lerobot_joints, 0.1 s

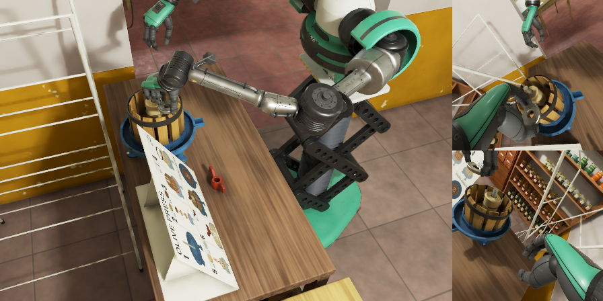R joints 66 61 -49 107 69 -73 20, 540 -239 233, 0 1 -100, 94 34 0, 26, tips 15 26 124, 24 67 125, 6 67 125, -10 40 66, -21 39 60. L joints 91 31 -72 67 103 -72 -38, 602 78 251, 0 -2 -100, -31 95 -2, 42, tips 16 -16 124, 23 -73 125, 6 -73 125, -10 -43 56, -22 -42 51. Torso joints 270. Base. Camera 758 940 1018, -25 -63 -74, -94 34 2
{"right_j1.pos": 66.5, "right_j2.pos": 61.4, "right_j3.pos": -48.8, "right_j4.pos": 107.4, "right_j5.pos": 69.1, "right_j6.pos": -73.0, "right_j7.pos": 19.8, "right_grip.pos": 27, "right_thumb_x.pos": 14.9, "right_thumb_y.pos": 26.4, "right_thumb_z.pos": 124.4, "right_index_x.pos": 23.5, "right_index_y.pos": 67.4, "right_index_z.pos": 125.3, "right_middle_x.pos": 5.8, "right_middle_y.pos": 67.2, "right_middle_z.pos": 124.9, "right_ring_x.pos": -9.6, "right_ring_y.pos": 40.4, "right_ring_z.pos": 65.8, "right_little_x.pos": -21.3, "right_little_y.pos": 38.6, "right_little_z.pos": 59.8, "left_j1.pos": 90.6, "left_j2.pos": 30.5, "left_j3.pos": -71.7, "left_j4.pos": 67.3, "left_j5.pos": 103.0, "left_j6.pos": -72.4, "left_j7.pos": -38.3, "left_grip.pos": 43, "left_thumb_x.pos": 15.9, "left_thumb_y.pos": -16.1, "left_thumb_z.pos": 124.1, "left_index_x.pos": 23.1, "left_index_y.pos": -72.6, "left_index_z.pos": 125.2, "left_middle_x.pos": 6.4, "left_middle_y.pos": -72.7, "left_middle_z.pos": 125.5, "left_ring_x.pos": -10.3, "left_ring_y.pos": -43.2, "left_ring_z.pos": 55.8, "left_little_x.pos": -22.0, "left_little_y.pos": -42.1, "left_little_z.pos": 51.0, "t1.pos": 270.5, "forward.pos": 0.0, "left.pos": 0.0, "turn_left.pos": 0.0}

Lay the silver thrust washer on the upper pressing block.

{"right_j1.pos": 66.4, "right_j2.pos": 61.5, "right_j3.pos": -48.8, "right_j4.pos": 107.4, "right_j5.pos": 69.2, "right_j6.pos": -73.0, "right_j7.pos": 19.8, "right_grip.pos": 27, "right_thumb_x.pos": 15.0, "right_thumb_y.pos": 25.9, "right_thumb_z.pos": 124.4, "right_index_x.pos": 23.5, "right_index_y.pos": 67.1, "right_index_z.pos": 125.2, "right_middle_x.pos": 5.8, "right_middle_y.pos": 66.9, "right_middle_z.pos": 124.4, "right_ring_x.pos": -9.8, "right_ring_y.pos": 40.8, "right_ring_z.pos": 65.0, "right_little_x.pos": -21.1, "right_little_y.pos": 38.6, "right_little_z.pos": 59.9, "left_j1.pos": 94.0, "left_j2.pos": 21.4, "left_j3.pos": -72.0, "left_j4.pos": 58.6, "left_j5.pos": 103.1, "left_j6.pos": -74.0, "left_j7.pos": -39.0, "left_grip.pos": 28, "left_thumb_x.pos": 17.1, "left_thumb_y.pos": -31.8, "left_thumb_z.pos": 121.3, "left_index_x.pos": 23.0, "left_index_y.pos": -65.2, "left_index_z.pos": 124.3, "left_middle_x.pos": 6.2, "left_middle_y.pos": -66.2, "left_middle_z.pos": 124.0, "left_ring_x.pos": -10.7, "left_ring_y.pos": -42.8, "left_ring_z.pos": 55.3, "left_little_x.pos": -21.3, "left_little_y.pos": -41.6, "left_little_z.pos": 51.3, "t1.pos": 270.4, "forward.pos": 0.0, "left.pos": -0.1, "turn_left.pos": 0.0}
